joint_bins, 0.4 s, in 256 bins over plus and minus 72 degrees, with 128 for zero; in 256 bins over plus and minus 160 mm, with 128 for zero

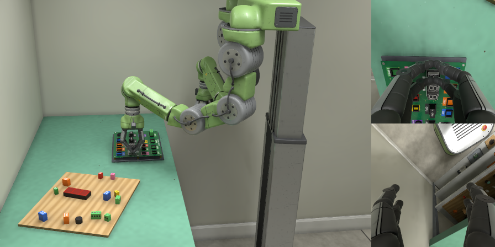R joints 66 -32 42 107 109 161 -18, 186 -439 44, 1 0 -100, 50 87 1, 126, tips 18 -74 147, 18 74 147, -18 74 147, -18 -74 147. L joints -32 1 50 57 123 140 -12, 468 -31 49, 1 6 -100, 98 19 2, 0, tips 18 7 146, 18 -6 147, -18 -6 144, -18 7 144. Torso joints 722. Base. Camera 181 1585 805, 4 -93 -37, -100 -5 2

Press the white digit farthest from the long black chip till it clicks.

129 128 128 128 129 128 127 255 128 128 128 128 128 128 128 128 128 128 128 128 122 138 137 111 111 143 120 1 128 128 128 128 128 128 128 127 128 128 128 128 128 128 128 128
